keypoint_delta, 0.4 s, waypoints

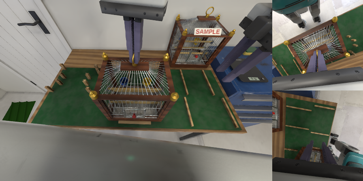R 295 245 226, 0 100 0, 0 0 -100, 34. L -5 206 254, 0 100 0, -95 0 30, 5. Base. Head 7 57. Camera 1348, 0 84 54, 100 0 0

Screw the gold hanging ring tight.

R500499501499501498499501498 L498501499492500550512500454 B500500500 E500500
